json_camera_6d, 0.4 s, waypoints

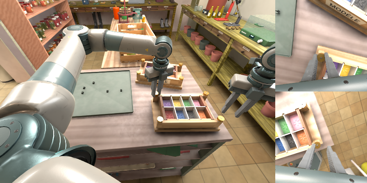R 393 85 512, 1 71 71, 90 31 -31, 39. L 100 10 660, 0 71 70, 91 -29 29, 23. Base. Head 34 45. Camera 1404, 0 -71 -71
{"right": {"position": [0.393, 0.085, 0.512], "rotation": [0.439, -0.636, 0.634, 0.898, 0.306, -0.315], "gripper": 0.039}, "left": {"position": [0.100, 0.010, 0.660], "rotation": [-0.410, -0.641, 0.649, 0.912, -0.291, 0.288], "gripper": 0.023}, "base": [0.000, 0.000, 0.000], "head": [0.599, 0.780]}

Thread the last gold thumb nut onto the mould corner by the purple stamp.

{"right": {"position": [0.377, 0.099, 0.527], "rotation": [0.364, -0.656, 0.661, 0.931, 0.256, -0.259], "gripper": 0.039}, "left": {"position": [0.099, 0.010, 0.661], "rotation": [0.549, -0.590, 0.592, 0.836, 0.385, -0.391], "gripper": 0.019}, "base": [0.000, 0.000, 0.000], "head": [0.599, 0.780]}
